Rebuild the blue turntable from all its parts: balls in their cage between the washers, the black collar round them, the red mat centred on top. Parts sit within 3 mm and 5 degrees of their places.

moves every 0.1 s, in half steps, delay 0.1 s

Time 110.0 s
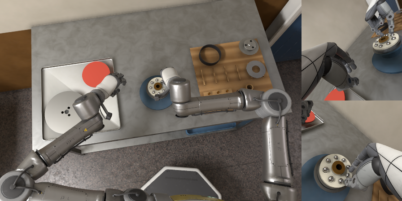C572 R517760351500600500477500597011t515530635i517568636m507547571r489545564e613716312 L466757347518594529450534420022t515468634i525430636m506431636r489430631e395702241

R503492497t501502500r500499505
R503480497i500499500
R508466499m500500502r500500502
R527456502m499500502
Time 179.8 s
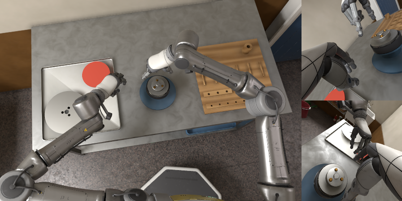C572 R508742354500600500401500485074t509490633i516612634m506547580r489544571e602706311 L466757347518594529450534420029t514475636i524421638m506437630r489434629e395702241

Lt496529497i494476497m501510458r499517451
Lt497519497i495485496r500504465
Lt498511498i496494498m501500489r501499484
Lt499505499i498494498r501501493
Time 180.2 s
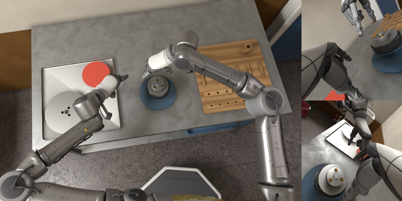C572 R508742354500600500401500485074t509490633i516612634m506547580r489544571e602706311 L466757347518594529450534420068t509507634i517393636m506452583r488457577e395702241

Lr501500495
Lm500500499 B500500504
B500500514
B500500529
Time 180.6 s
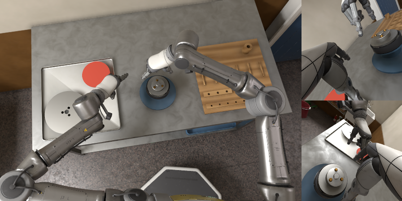C572 R506742354500600500401500484074t509490633i516612634m506547580r489544571e600706312 L464757347518594529451534420073t509510633i516388634m507453581r490457572e394702238

B500500543
B500500556
B500500565
B500500572
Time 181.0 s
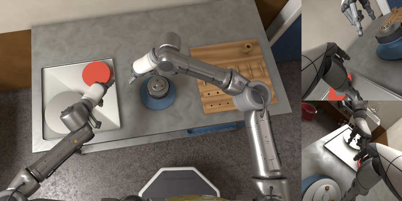C572 R486742348500600500404500471074t509490633i516612634m506547580r489544571e582706319 L445757335514594531462534414074t509510633i516388634m507453580r490457571e390702215

B500500576
B500500577
B500500574
B500500567
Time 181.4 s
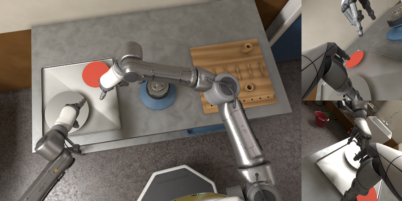C572 R458742334500600500412500453074t509490633i516612634m506547580r489544571e562706324 L421757314508594533479534408074t509510633i516388634m507453580r490457571e389702190

B500500558
R503498500500500500500 B500500548
B500500534
B500500519
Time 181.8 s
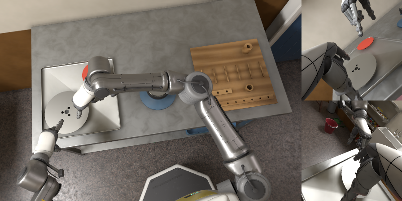C572 R434742316500600500422500438074t509490633i516612634m506547580r489544571e537706325 L402757289501594534497534406074t509510633i516388634m507453580r490457571e393702160

hold
hold
hold
hold
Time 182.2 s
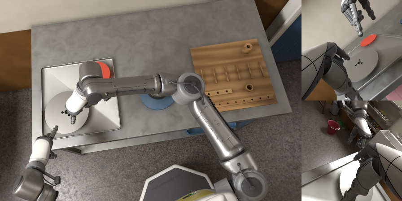C572 R432742314500600500423500436074t509490633i516612634m506547580r489544571e535706325 L400757286501594534499534406074t509510633i516388634m507453580r490457571e394702158

R503498497
hold
hold
R500506506496514502500 L498498506498500499500
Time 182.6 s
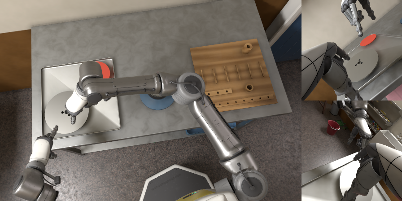C572 R432742314500600500423500436074t509490633i516612634m506547580r489544571e535706325 L400757286501594534499534406074t509510633i516388634m507453580r490457571e394702158

R497514513493530502500 L494498510
R496518517492536503500 L493500515498498496500
R497518516490536505500 L493500515498498496500
R498514511492538506500 L490498515497498497500
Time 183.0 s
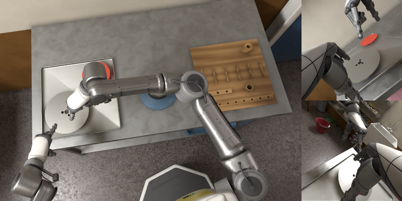C572 R431746317498600494410496456074t509490633i516612634m506547580r489544571e540709328 L398757289503594533500533406074t509510633i516388634m507453580r490457571e392705161

R499514510493538505500 L487500518495498496500
R499512510492536503500e521498510 L486500522495498493500
R498514511490536505500e519496509 L482500527494498492500
R498512511490538505500 L481500528494496492500
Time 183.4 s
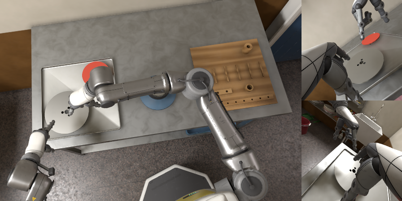C572 R429749319493599490402491482074t509490633i516612634m506547580r489544571e545708330 L394757293507595530503529404074t509510633i516388634m507453580r490457571e390708166

R499514510492538503500 L482500527494496492500
R501512508493536505500 L482498527494496492500
R501512508493536505500 L481498528494496489500
R499512507492536503500 L481500528494496489500
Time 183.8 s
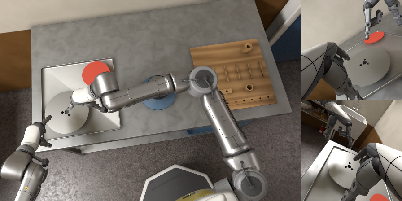C572 R428752321487598486401488509074t509490633i516612634m506547580r489544571e549708332 L390758299513596525507524403074t509510633i516388634m507453580r490457571e387713174

R499512507492538503500 L481500528492496491500
R501512508490538505500 L481500528492496491500
R502512507490536505500 L481500528492496491500
R501512508492536503500 L482502527492496491500
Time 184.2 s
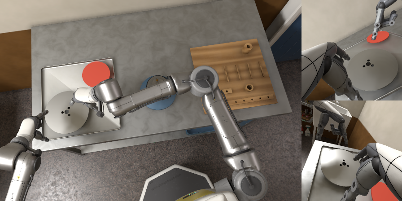C572 R428754323481597484407488536074t509490633i516612634m506547580r489544571e550710333 L386759305521596520511518402074t509510633i516388634m507453580r490457571e386717182

R500512506492538503500e493516499 L482502527494496489500
R500514506492538503500 L479504527494496489500
R499512504493536505500 L479504527492496491500
R499514507492536503500 L482506527492496491500
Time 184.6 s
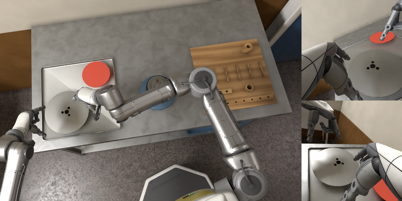C572 R427757325474595484421488560074t509490633i516612634m506547580r489544571e549714333 L381760311528595515515512402074t509510633i516388634m507453580r490457571e385720191

R500514506492536503500 L483506525494496492500
R500514506492538503500 L485512524494496492500
R499512504492538503500 L485514524494498492500
R500514503492536503500 L486516522494498492500
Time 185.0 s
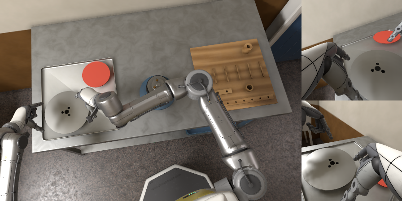C572 R426760326468594486440491580074t509490633i516612634m506547580r489544571e546719332 L378763316535593511518506402074t509510633i516388634m507453580r490457571e385723200

R502518504493536502500e475514489 L484516521494496492500e503510542
R502518504493536502500e472516489 L488514516495496493500
R500516503492536503500e471514488 L494512510498498496500
R500518503492538503500 L498516506497498497500
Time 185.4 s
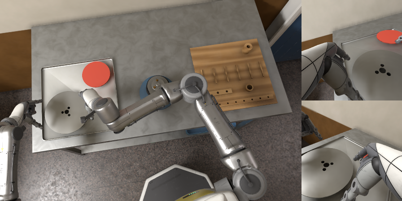C572 R426764327462592489463496593074t509490633i516612634m506547580r489544571e542722330 L375766320539591509520501402074t509510633i516388634m507453580r490457571e386725206

R502520501493538502500 L499514504497498497500
R502524501493536502500 L499514504
R502524501495534503500 L499512502498500499500
R501514498496522502500 L500506500498500499500
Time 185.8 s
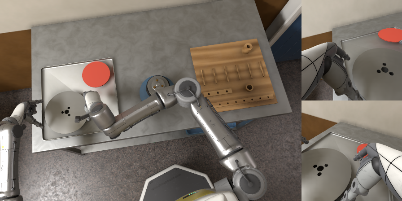C572 R425769328458591495488501599074t509490633i516612634m506547580r489544571e536727327 L374770321541591507520499402074t509510633i516388634m507453580r490457571e386727208

L503500500
hold
R504498498
R503500500
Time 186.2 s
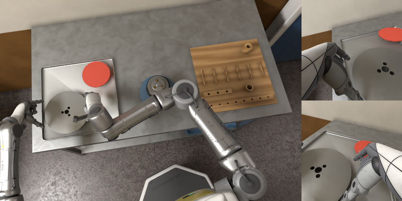C572 R425770328458591495492501600074t509490633i516612634m506547580r489544571e536727326 L374770321542591507520498402074t509510633i516388634m507453580r490457571e386727209

R503510500 L504508498
R504520498 L504520498
R504530498 L504530498
R503532500e500520497 L503530500
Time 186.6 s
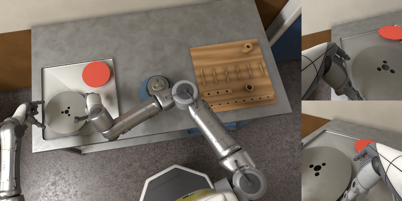C572 R425774328458591495492501600074t509490633i516612634m506547580r489544571e536730326 L375774321542591507520498402074t509510633i516388634m507453580r490457571e386729209

R503530500e500518497 L501528498
R501522498e495512496 L501522498
R498514499 L506512500
R496506499 L510504501
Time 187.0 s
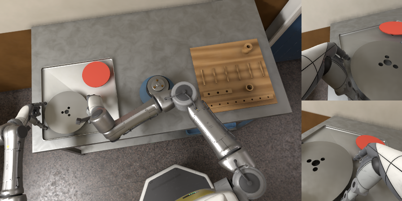C572 R425779328458591495492501600074t509490633i516612634m506547580r489544571e535732326 L375779321542591507520498402074t509510633i516388634m507453580r490457571e387731209

R494502498 L514500499
R493500496 L516500500
R490498496 L516498500
R487498497 L517498502
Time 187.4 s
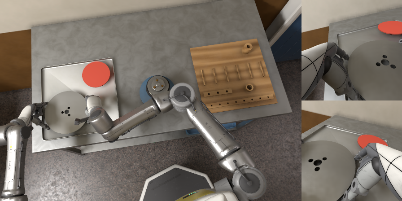C572 R423780328458591495492501600074t509490633i516612634m506547580r489544571e533733324 L377780321541591507520498402074t509510633i516388634m507453580r490457571e386732208

R489496498 L516496500
R490494496i501500500 L516496500
R493486496t500502501 L514486502i502501501
R494474495t500504501 L514476502t500498501
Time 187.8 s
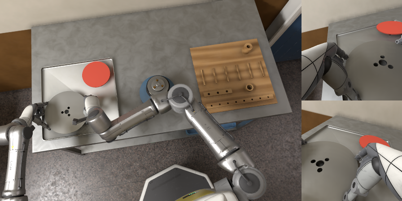C572 R421780328459591495492501600078t508486632i515612634m506547580r489544571e532733324 L378779321541591507520498402077t508513632i514386633m507453580r490457571e386731208

R495458496500500503500t501505502 L514460502501498498500i503502501
R497444497500498503500t501507502i503500500e493468499 L516446500501496498500t501495501i504502501
R500432500499496502500t501508503e496458502 L518430500500494500500t501494502i504503502
R503420500500496500500t501508503i504499501e502452501 L523420498500492500500i505503502
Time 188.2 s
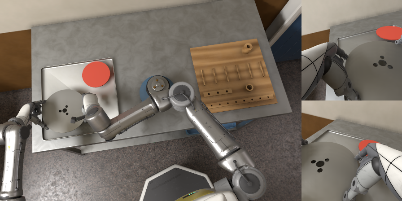C572 R421770329458591494489501599078t508486631i514612634m506547580r489544571e533727325 L378770321541591508522499402077t508512632i514386633m507453580r490457571e386727206

R513412503500494500500t501509503 L533412499500492500500t501495502
R522408508500492500500t501509503i504499501 L544412501500490500500t501493502i505504502e500458497
R541418514499492502500t501509502i504498501 L563418507500490500500i505505502e501458498
R559434517499492502500t501508502 L582436510501490498500t501493502
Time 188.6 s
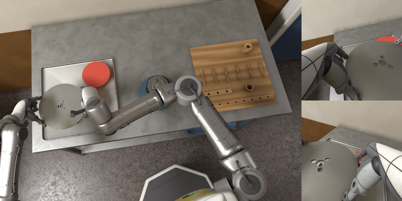C572 R425755330459591492484501599076t509488633i515614633m506547580r489544571e537719327 L383755321540591510528498404077t508512632i515385633m507453580r490457571e386720205

R574460522500490500500t501508502i504497501 L596460512501490498500i505506502
R580478524500490500500i504496502 L604480514500488500500t501494502
R582490524500490500500e581498528 L607490514500488500500i504507503
R584492525500488500500i504495502 L610492514501488498500i504508503
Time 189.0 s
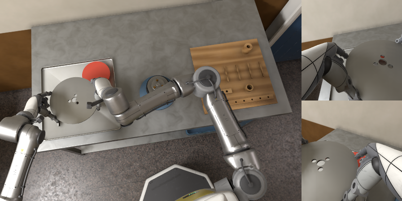C572 R444748337459591489476501597074t509491633i516615633m506547580r489544571e558716336 L402748323539591513536498407076t509511632i517385633m507453580r490457571e386715204

R585492524498488499500t501506502i504494503 L610492514501488498500t501495502i504509503
R584492522497488500500i504494503 L612492515501488498500
R582492524499488502500e591498511 L612494515501488498500t501493502i504508503
R582494524500488500500i503493502 L613494513501488498500t501491502i503509503
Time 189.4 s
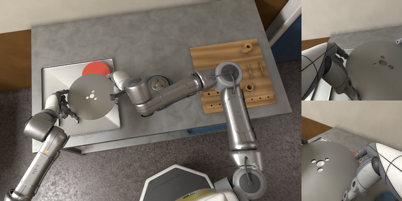C572 R462748343460590485467501595075t509489633i517614634m506547580r489544571e579716340 L422747326538591517545499411076t508513632i516387634m507453580r490457571e387717209

R584494522500488500500 L611494512501488498500i503509503e514508563
R584492522500486500500i503494502 L613494513500488500500t501492502e518504571
R582492524500486500500 L612492515500488500500t501491503
R582494521500488500500t501509503 L612494515500488500500t501490503
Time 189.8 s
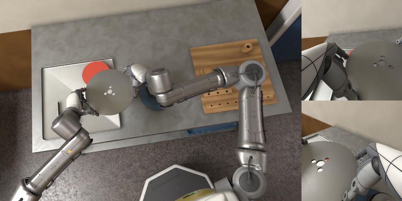C572 R481747349462591482458501591075t509489633i516613634m506547580r489544571e600715339 L442747328536591521553499415075t509512632i516388634m507453580r490457571e389718221

R582492521500488500500i504493503 L610494514500490500500t501490503i504509502
R581492520500488500500 L610494514500490500500i504509503
R581492520499490502500 L610492516501488498500t501490503i504510503
R582494518499490502500 L610492516501490498500t501490503i504513504e552492593
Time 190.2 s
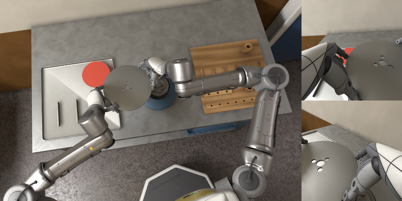C572 R496746354464591479452501588075t509489633i516614634m506547580r489544571e614715336 L459746331534591524559499419075t509512633i516387634m507453580r490457571e394719233

R581494517500490500500i504492503 L609494515500490500500t501489503i504512503e558490592
R579494516500490500500i504491503 L607492517500490500500t502488503i504512503e565494593
R575498515500490500500t501510503 L603500515500492500500i504512503e567502587
R566504512500492500500 L593506515500494500500t502487504i504514504e566500576
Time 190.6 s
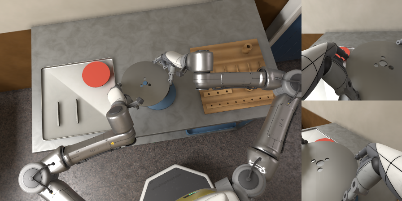C572 R517746361465591476445501584075t509489633i516613634m506547580r489544571e635711326 L481746334533591526565499424074t509512632i516390634m507453580r490457571e407717254

R549516508500494500500 L575518512501494498500i504515504
R530526502 L553524509501496498500t502487504i505514504
R510528495 L530530505i505513503
R498524490t502511503 L519524503t502485504
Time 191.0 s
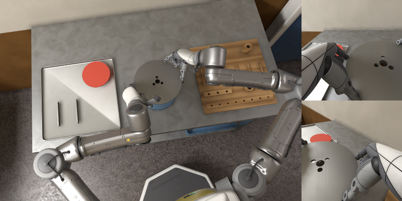C572 R526751364466590475443501582075t509488633i516612634m506547580r489544571e641712322 L491751336532591527567499426075t508512632i516389635m507453580r490457571e415720262

R492512488 L511512502
R491502486500500500500t502511503i505491503 L510502501i504514504
Ri505490503 Lt502485504i504513504
R489498488t502511503i505489503
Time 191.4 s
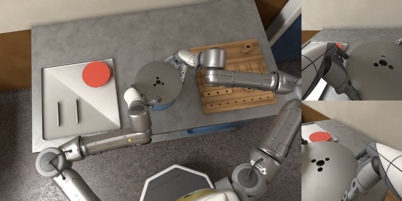C572 R526753363466591475443501582074t509490633i516613634m506547580r489544571e642712322 L492753336532591527567498426074t509511633i516388634m507453580r490457571e415722262

Ri505489503
Ri505489503
Ri505488503 Lt502484504
R488498487502498501500i505487503 L508498499502498501500
R486500485e492500506 L508500497
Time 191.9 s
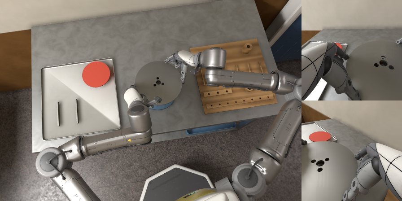C572 R526753363466591475443502582074t509489633i516611634m506547580r489544571e642712322 L492753336532591527567499426074t509512633i516389635m507453580r490457571e415722262

R486504485500498503500t502513503 L508502497t502483504i504512503
R488506487i505488504 L508504499i505512503
R489510488 L509508502
R489510488 L510510504i505511503
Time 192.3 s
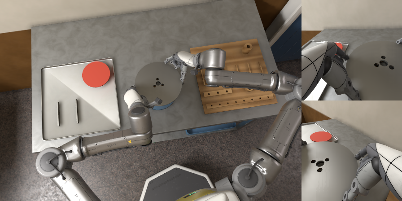C572 R526755363466590474442501582074t509489633i516610634m506547580r489544571e642712322 L491754335531591528568500427073t509511633i516390635m507453580r490457571e415722262

R488508487 L509508502i505510503
R489504488t502514503 L509506502i505509503
R492500493t502514504 L507502501t502483504
R497500497 L504500501i505508502
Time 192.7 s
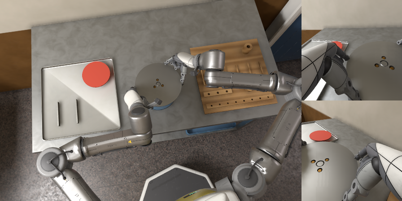C572 R526757363465590475442501582073t509490633i516611634m506547580r489544571e642713322 L491757335531591528568500427072t509510633i516390635m507453580r490457571e414724262

R500500500 L501498498
R502500501i504487503 L498498499i503508502
R501498498 Lt502489502i503505502
Rt501508502i502492502 L503498500t501491502i502502501
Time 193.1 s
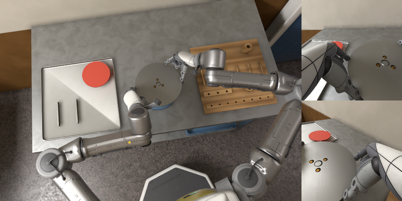C572 R527757365465590474442501582065t509495634i519605636m506547580r489544571e642713322 L490757335531591528568500427064t510504635i519394636m507453580r490457571e414724261

Rt501506501 Lt501494501i501501500
Rt500503501i501494501 Lt501496501i501500500
Rt500502501i500494501 Lt500497500i500499500
Rt500501500i500496500 Lt500498500
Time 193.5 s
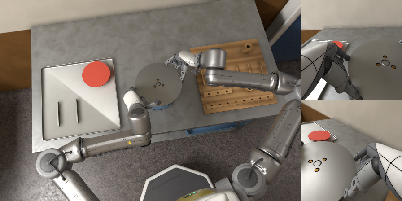C572 R527757365465590475442501582063t510497635i520605637m506547580r489544571e642713322 L490757335531591528568500426064t510503635i519393636m507453580r490457571e414724261

Rt500499500i500497500 Lt500499500i500498499
Ri500498501 Lt500501500i500498499
Rt500498500i499498501 Lt500502500i499497499
Rt500499499 Li499499500
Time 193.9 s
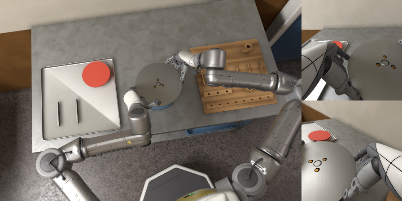C572 R527757365465590474442501582066t509494634i518605637m506547580r489544571e642713322 L491757335531591528567499426067t509505634i518391635m507453580r490457571e414724261

Rt500498499i499497500 Lt500502499i499498499
Rt500497499i500499500 Lt500502499
Li499498499
Ri500501500
